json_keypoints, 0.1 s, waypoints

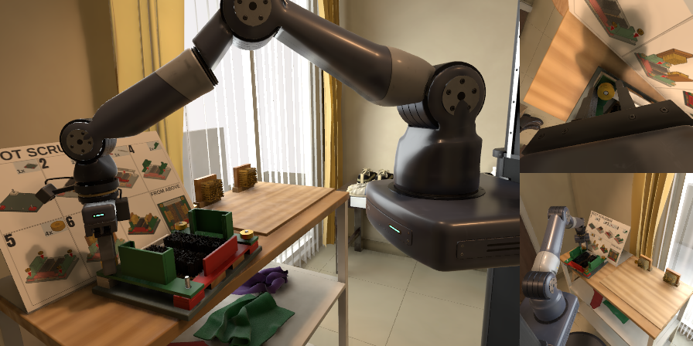R 677 30 54, 0 -1 -100, 34 -94 1, 36. Base. Camera 417 587 314, -4 -98 -20, -100 5 -6
{"arm": {"points": [676.5, 30.6, 173.8, 667.4, 56.1, 53.6, 686.5, 3.5, 54.0]}, "base": [0.0, 0.0, 0.000]}

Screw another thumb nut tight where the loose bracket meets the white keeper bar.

{"arm": {"points": [676.8, 30.2, 174.2, 657.0, 48.7, 54.0, 697.9, 10.6, 54.4]}, "base": [0.0, 0.1, 0.001]}
